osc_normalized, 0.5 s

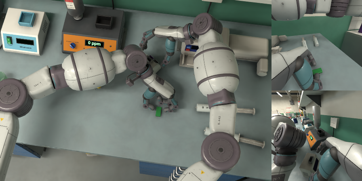R 873 -240 92, -47 34 -81, 58 81 0, 87, tips 22 4 153, 30 111 154, 6 113 154. L 675 -290 10, -49 0 -87, 1 100 0, 18, tips 24 -31 133, 25 -85 135, 9 -54 93. Camera 267 -279 1312, 34 7 -94, 15 -99 -2

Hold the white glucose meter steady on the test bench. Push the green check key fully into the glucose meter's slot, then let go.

[-0.112, 0.074, -0.189, 0.000, 0.000, 0.000, -0.19, 0.001, 0.046, 0.000, 0.000, -0.022, 0.000, 0.001, -0.051, 0.000, 0.006, -0.003, -0.072, 0.000, 0.000, 0.000, 0.70, 0.000, 0.000, 0.000, 0.000, 0.000, 0.000, 0.000, 0.000, 0.000]
